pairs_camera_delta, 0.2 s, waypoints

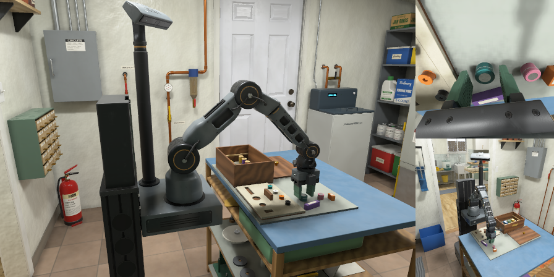R 393 223 1150, 1 97 26, 96 -8 26, 47. Base. Camera 561, -1 -96 -26

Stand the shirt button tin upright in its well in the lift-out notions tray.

position x=+0 y=+7 z=+2 | base forward=+0 left=+0 turn_left=+0.0
